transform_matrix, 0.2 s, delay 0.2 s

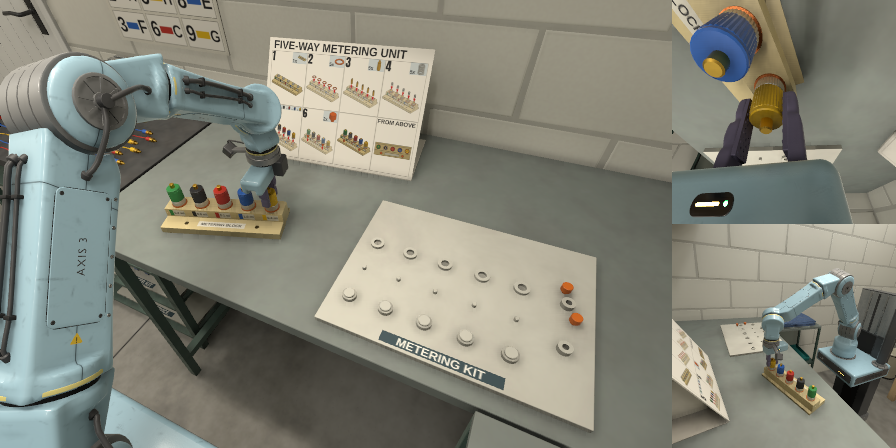R 628 107 74, 1 1 -100, 99 16 1, 29. Base. Camera 118 -313 599, 63 33 -70, 42 -91 -5
matrix: -0.161 0.987 0.009 0.628 0.987 0.161 0.005 0.107 0.004 0.010 -1.000 0.074; gripper: 0.029
base: 0.000 0.000 0.000

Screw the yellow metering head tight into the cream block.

matrix: -0.030 1.000 0.009 0.629 1.000 0.030 0.004 0.105 0.004 0.009 -1.000 0.074; gripper: 0.020
